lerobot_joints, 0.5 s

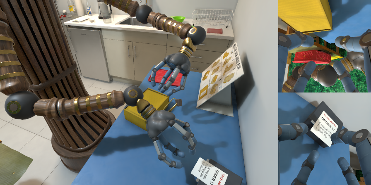R joints 50 34 -81 89 -20 -58 154, 883 -291 895, 84 -28 -47, -31 -95 1, 95, tips 0 -58 179, 30 0 179, 0 57 179, -30 0 179. L joints 21 63 -76 63 105 -82 -129, 722 -58 978, -35 -62 -71, 86 9 -50, 64, tips 0 42 179, 42 0 179, 0 -42 179, -42 0 179. Torso joints 423. Base. Camera 858 -623 1408, -32 71 -62, 92 39 -3
{"right_j1.pos": 49.9, "right_j2.pos": 34.3, "right_j3.pos": -80.8, "right_j4.pos": 88.9, "right_j5.pos": -19.5, "right_j6.pos": -57.8, "right_j7.pos": 154.1, "right_grip.pos": 49, "right_thumb_x.pos": 0.0, "right_thumb_y.pos": -57.5, "right_thumb_z.pos": 178.9, "right_index_x.pos": 30.2, "right_index_y.pos": 0.4, "right_index_z.pos": 178.8, "right_middle_x.pos": -0.4, "right_middle_y.pos": 57.2, "right_middle_z.pos": 178.9, "right_ring_x.pos": -30.0, "right_ring_y.pos": 0.0, "right_ring_z.pos": 179.2, "left_j1.pos": 21.1, "left_j2.pos": 63.2, "left_j3.pos": -76.3, "left_j4.pos": 63.3, "left_j5.pos": 104.7, "left_j6.pos": -82.4, "left_j7.pos": -128.8, "left_grip.pos": 33, "left_thumb_x.pos": 0.0, "left_thumb_y.pos": 41.8, "left_thumb_z.pos": 178.7, "left_index_x.pos": 42.3, "left_index_y.pos": 0.0, "left_index_z.pos": 178.9, "left_middle_x.pos": -0.2, "left_middle_y.pos": -42.0, "left_middle_z.pos": 178.6, "left_ring_x.pos": -41.8, "left_ring_y.pos": 0.0, "left_ring_z.pos": 179.0, "t1.pos": 423.0, "forward.pos": 0.0, "left.pos": 0.0, "turn_left.pos": 0.0}

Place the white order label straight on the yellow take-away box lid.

{"right_j1.pos": 40.4, "right_j2.pos": 32.7, "right_j3.pos": -67.8, "right_j4.pos": 76.6, "right_j5.pos": -21.6, "right_j6.pos": -48.8, "right_j7.pos": 152.5, "right_grip.pos": 49, "right_thumb_x.pos": 0.0, "right_thumb_y.pos": -57.8, "right_thumb_z.pos": 178.9, "right_index_x.pos": 29.8, "right_index_y.pos": 0.4, "right_index_z.pos": 178.6, "right_middle_x.pos": -0.4, "right_middle_y.pos": 57.3, "right_middle_z.pos": 178.8, "right_ring_x.pos": -29.9, "right_ring_y.pos": 0.0, "right_ring_z.pos": 179.3, "left_j1.pos": 21.2, "left_j2.pos": 63.2, "left_j3.pos": -76.3, "left_j4.pos": 63.4, "left_j5.pos": 104.7, "left_j6.pos": -82.4, "left_j7.pos": -128.8, "left_grip.pos": 33, "left_thumb_x.pos": 0.0, "left_thumb_y.pos": 41.8, "left_thumb_z.pos": 178.7, "left_index_x.pos": 42.4, "left_index_y.pos": 0.3, "left_index_z.pos": 178.9, "left_middle_x.pos": 0.0, "left_middle_y.pos": -42.1, "left_middle_z.pos": 179.3, "left_ring_x.pos": -42.3, "left_ring_y.pos": 0.0, "left_ring_z.pos": 179.0, "t1.pos": 423.0, "forward.pos": -0.1, "left.pos": -0.1, "turn_left.pos": 0.0}
